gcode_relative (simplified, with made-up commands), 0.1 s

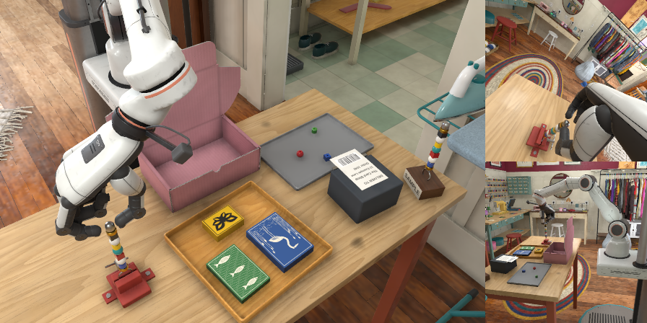R 656 -324 178, -1 1 -100, -17 -99 0, 10, tips 24 45 154, 25 89 157, 9 62 106, -14 57 94, -30 55 85. Base. Camera 1176 -416 782, -59 42 -68, 58 81 0

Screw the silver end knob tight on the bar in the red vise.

G91 G1 X0.3 Y-0.6 Z0.0 A0.1 B0.2 C9.2 S9.7
